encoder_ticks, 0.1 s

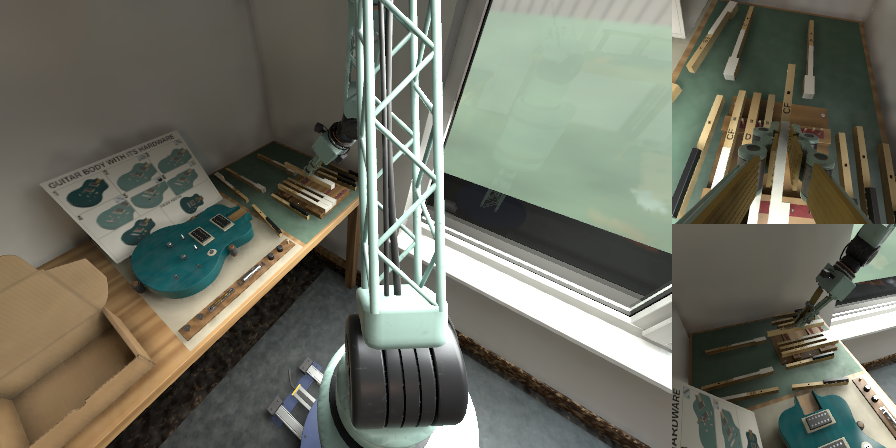R joints 51 39 120 -78 -29 33, 651 -516 967, 62 -2 -78, -2 -100 2, 11. Torso joints 146. Base. Camera 28 145 1577, 42 -56 -72, -80 -60 0
2629,2487,3415,1158,1721,2426,11,146,0,0,2048

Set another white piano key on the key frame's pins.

2643,2486,3440,1155,1714,2407,0,146,0,0,2048
